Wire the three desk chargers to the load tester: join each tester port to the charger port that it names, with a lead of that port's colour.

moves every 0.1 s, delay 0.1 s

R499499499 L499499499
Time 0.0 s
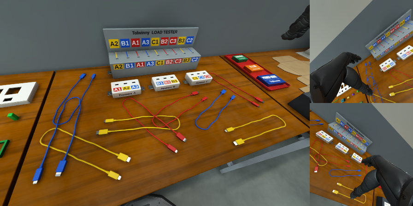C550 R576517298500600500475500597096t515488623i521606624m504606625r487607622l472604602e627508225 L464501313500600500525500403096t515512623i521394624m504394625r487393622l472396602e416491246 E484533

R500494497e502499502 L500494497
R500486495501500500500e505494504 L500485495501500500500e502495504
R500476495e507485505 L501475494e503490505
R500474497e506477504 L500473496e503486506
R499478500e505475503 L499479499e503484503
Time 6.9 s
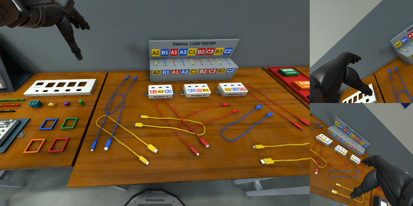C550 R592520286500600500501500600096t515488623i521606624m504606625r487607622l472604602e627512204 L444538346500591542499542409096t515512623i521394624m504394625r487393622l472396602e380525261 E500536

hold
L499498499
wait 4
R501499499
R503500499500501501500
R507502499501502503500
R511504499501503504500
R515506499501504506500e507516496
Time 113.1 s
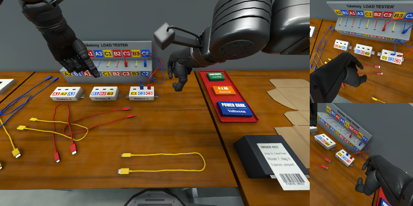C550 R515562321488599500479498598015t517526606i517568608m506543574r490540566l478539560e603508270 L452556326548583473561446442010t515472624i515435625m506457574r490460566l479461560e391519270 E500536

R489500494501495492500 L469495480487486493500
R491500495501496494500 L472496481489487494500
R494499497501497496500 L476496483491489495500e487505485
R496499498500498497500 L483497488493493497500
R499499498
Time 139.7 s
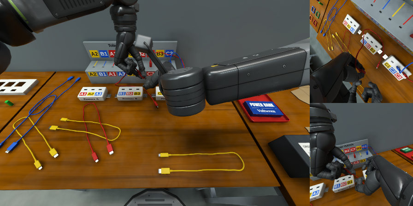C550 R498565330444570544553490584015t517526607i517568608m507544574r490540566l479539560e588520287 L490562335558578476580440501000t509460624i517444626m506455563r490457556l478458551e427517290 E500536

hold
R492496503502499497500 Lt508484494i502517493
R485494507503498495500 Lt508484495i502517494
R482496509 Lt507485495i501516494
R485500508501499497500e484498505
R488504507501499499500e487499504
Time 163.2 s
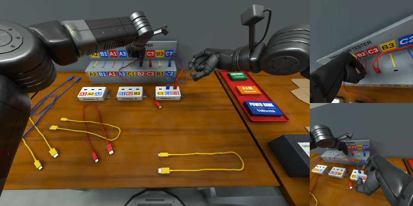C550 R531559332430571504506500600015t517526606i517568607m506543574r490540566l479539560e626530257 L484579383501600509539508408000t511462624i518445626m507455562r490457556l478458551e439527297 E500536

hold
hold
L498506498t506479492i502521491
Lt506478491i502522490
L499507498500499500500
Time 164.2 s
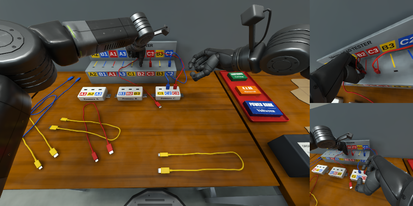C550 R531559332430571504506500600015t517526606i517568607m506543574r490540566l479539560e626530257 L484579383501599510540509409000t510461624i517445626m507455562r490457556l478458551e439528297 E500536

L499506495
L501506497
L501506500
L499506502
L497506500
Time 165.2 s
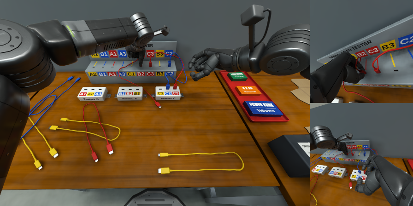C550 R531559332430571504506500600015t517526606i517568607m506543574r490540566l479539560e626530257 L484579383501599510540509409000t509461624i517445626m507455562r490457556l478458551e439527297 E500536

L497507500
L497507496
L499507495
L500507497
L500507500
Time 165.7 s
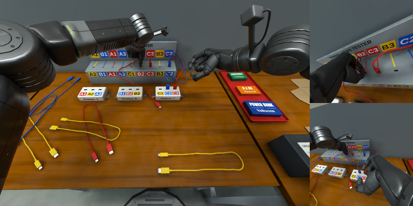C550 R531559332430571504506500600015t517526606i517568607m506543574r490540566l479539560e625530257 L484579383501599510540509409000t509461624i517445626m507455562r490457556l478458551e438527297 E500536

L499507502
L498507501
L498508498
L498508497
hold
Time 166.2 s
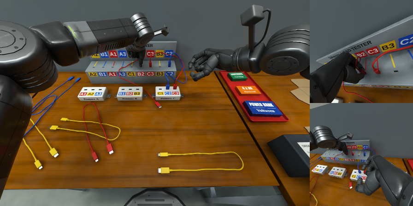C550 R531559332430571504506500600015t517526606i517568607m506543574r490540566l479539560e625530257 L484579384501600510540509409000t509461624i517445626m507455562r490457556l478458551e439528297 E500536

hold
L498507497499499501500
L498506497499498500500
L500506497499498500500
L501506497498498500500
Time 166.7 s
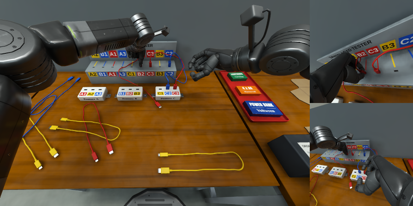C550 R531559332430571504506500600015t517526606i517568607m506543574r490540566l479539560e625530257 L484579383501599510541509409000t509461624i517445626m507455562r490457556l478458551e439527297 E500536

L500507499498498500500
L499507501499498500500
L498507499
L497507496
L498507496
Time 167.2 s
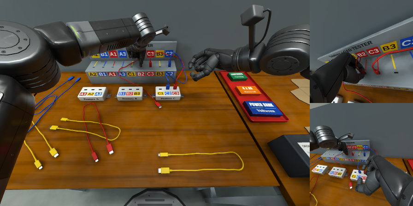C550 R531559332430571504506500600015t517526606i517568607m506543574r490540566l479539560e625530257 L484579383501600510544509410000t509461624i517445626m507455562r490457556l478458551e441528297 E500536

L500507497
L500507500
L499507502
L498507499
L497507496
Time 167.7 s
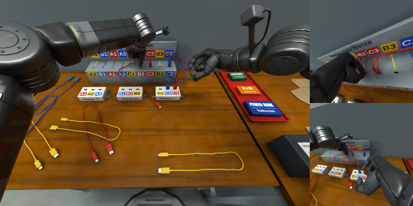C550 R531559332430571504506500600015t517526606i517568607m506543574r490540566l479539560e626530257 L484579383501600510544509411000t509461624i517445626m507455562r490457556l478458551e441528297 E500536

L499507495
L501507497
L501507500
L499507502
L498507499
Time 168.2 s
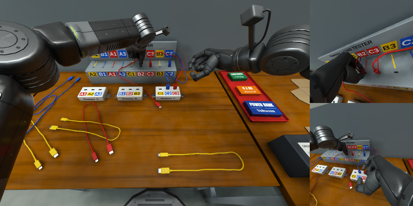C550 R531559332430571504506500600015t517526606i517568607m506543574r490540566l479539560e626530257 L484579383500599510544509411000t509461624i517445626m507455562r490457556l478458551e440528297 E500536

L497507496
L499507495
L501507497
L501507500
L499508502e507503502
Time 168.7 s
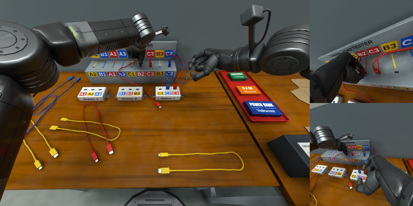C550 R531559332430571504506500600015t517526606i517568607m506543574r490540566l479539560e626530257 L484579383501599510544509411000t509461624i517445626m507455562r490457556l478458551e440528297 E500536

L499508500
L498509498
L499509497
hold
hold
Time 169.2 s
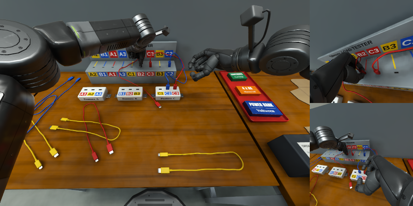C550 R531560333430571504506500600015t517526606i517568607m506543574r490540566l479539560e625530257 L484580384501599510544509411000t509460624i517445626m507455562r490457556l478458551e441528297 E500536

L499504498t508480493i503521491
L499500499500500501500t508482494i503520492
Lt507488496i501514495m500500502r500501502l500501501
Lt506499499i500502498m500501507r500502506l501502505
L498501498t506507500i499494499m499500507r500501506l501502505
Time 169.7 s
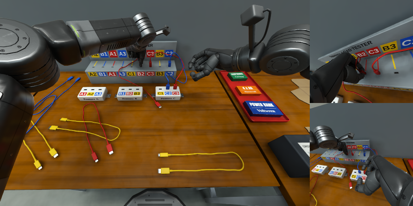C550 R531559332430571504506500600015t517526606i517568607m506543574r490540566l479539560e626530257 L484579383500599510544509411000t509462624i516445626m507455563r490458557l478458551e441527297 E500536

Lt506507501i499492500m499501509r500502508
Lt505507500i499492500l500500502
Lt502503500i500496500m500501504l500500502
Lt500501500i500499500
Lt499499500l500500502
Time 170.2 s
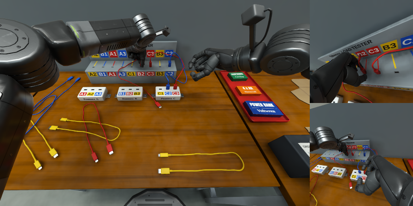C550 R531559332430571504506500600015t517526606i517568607m506543574r490540566l479539560e626530256 L484580383500599510544509411008t516470624i516437625m506456574r490460566l478460557e441527297 E500536

L499498499500504500500
L499497500499508500500
L498496500498512500500l501501501
L499496499496515500500
L499497499496517501500
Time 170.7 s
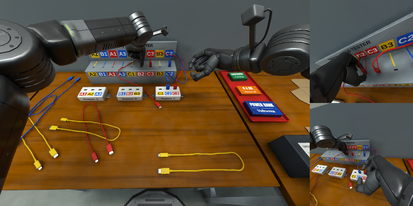C550 R531559332430571504506500600015t517526606i517568607m506543574r490540566l479539560e626530256 L484579383500600508534508406007t515469624i516437625m506457574r490460566l478461559e438527296 E500536

L499496499496517501500
L499496500497517501500
L498496500497515501500
L499497499497512501500
L499497499498509500500
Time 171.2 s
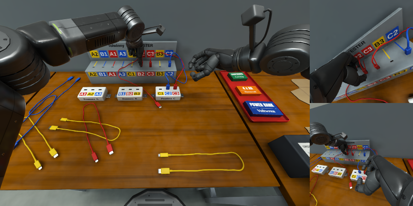C550 R531559332430571504506500600015t517526606i517568607m506543574r490540566l479539560e626530256 L484578383499600502507502400007t515469624i516437625m506457574r490460566l479461559e434529296 E500536

L499498499499506500500
hold
hold
hold
L503500500499499499500
L506500500t500498500i500502500
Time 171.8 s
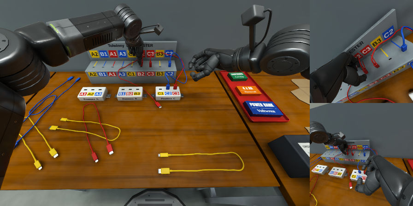C550 R531559332430571504506500600015t517526606i517568607m506543574r490540566l479539560e626530256 L484577383499600501500501400007t515469624i516437625m506457574r490460566l479461559e433530296 E500536

L506500500t500496500i500504500
Li500504500
Lt500496500i501505500
Lt500496500i501505500
Li501505500
